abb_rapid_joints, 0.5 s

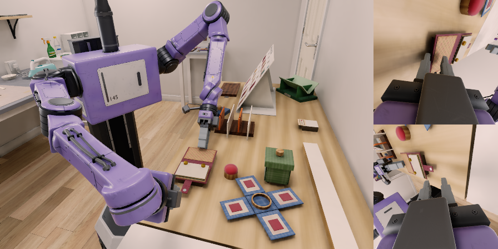R joints 90 15 77 22 11 -131 25, 614 -158 891, -38 60 -71, 38 -60 -71, 26. L joints 142 33 14 131 -67 11 80, 447 110 835, 37 -60 -71, 38 -60 71, 26. Torso joints 658. Base. Camera 961 -382 1303, -68 56 -47, 66 75 -5
T_ROB_R: MoveAbsJ [89.5,14.5,76.7,21.6,10.8,-130.8,24.9], vmax, fine, tool0;
T_ROB_R: g_MoveTo 25.6;
T_ROB_L: MoveAbsJ [141.7,32.7,13.8,131.4,-66.8,10.7,79.7], vmax, fine, tool0;
T_ROB_L: g_MoveTo 26.1;
Set_torso [657.8];
Set_base [0.0,0.0,0.0];

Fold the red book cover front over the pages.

T_ROB_R: MoveAbsJ [89.4,14.1,76.7,20.8,11.1,-131.3,25.0], vmax, fine, tool0;
T_ROB_L: MoveAbsJ [143.4,31.9,22.1,128.3,-59.2,-7.4,87.6], vmax, fine, tool0;
